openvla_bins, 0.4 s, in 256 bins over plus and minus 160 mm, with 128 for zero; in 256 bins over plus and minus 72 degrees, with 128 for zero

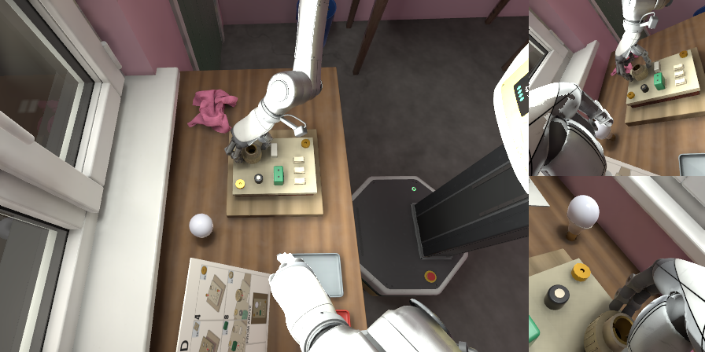R -35 -66 866, 3 36 93, -93 35 -11, 60, tips 12 12 134, 26 89 135, 7 89 135, -11 44 69. L 61 197 548, 3 37 93, 51 80 -33, 74, tips 9 10 133, 16 -112 134, 6 -47 80, -11 -43 71. Base. Camera 871, -3 -37 -93

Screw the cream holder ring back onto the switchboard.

128 128 129 126 96 50 149 128 128 128 128 128 128 128 128 128 128 128 128 128 128 128 128 128 128 182 128 128 128 128 128 128 128 128 128 128 128 128 128 128 128
